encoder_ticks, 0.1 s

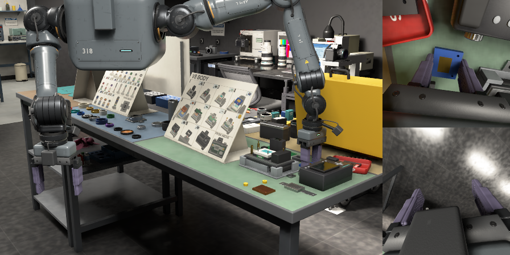R joints 25 -9 -30 83 15 -110 17, 511 -10 957, 0 0 -100, 0 -100 0, 94. L joints 8 109 -90 98 -8 11 -45, 67 679 892, 0 0 -100, 72 -69 0, 47. Torso joints 681. Base. Camera 1501 492 1393, -96 -15 -26, -15 99 -2
2333,1946,1707,2997,2221,795,2236,94,2141,3293,1024,3163,1954,2176,1530,47,681,0,0,2048

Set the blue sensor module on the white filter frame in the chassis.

2333,1946,1707,2997,2221,796,2236,94,2141,3306,1026,3172,1952,2180,1530,37,681,0,0,2048
